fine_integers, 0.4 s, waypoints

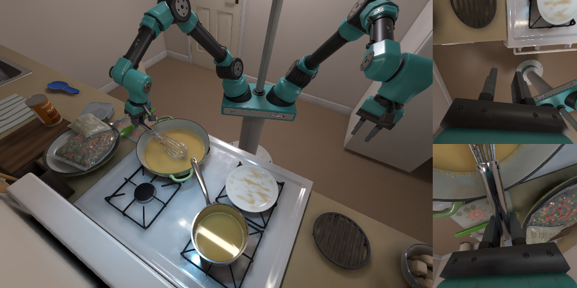R 565 -571 117, 12 -26 -96, 88 -42 23, 20. L 682 250 285, 21 -16 -96, -61 -79 0, 30. Camera 1163 -150 730, -64 -7 -76, -13 99 1
56486,-57142,11743,24300,14935,-473,2029,68153,24971,28530,28687,-9722,3834,2975

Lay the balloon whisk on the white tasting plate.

56499,-56934,17280,24779,15023,798,28,68194,24904,28459,28633,-9847,3829,2975
